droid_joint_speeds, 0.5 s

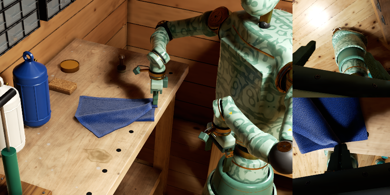R joints 44 58 -54 132 105 -121 130, 337 -248 35, 0 0 -100, -42 -91 0, 4. L joints 83 49 -97 140 104 -104 125, 294 171 60, 0 0 -100, 0 -100 0, 110. Torso joints 353. Camera 1058 1177 1152, -35 -74 -57, -91 40 4

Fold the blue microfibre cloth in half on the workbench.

[0.00, 0.00, 0.00, -0.01, 0.00, 0.00, -0.01, 0.67, 0.00, 0.00, 0.00, 0.00, 0.00, 0.00, 0.00, 0.00, 0.000]
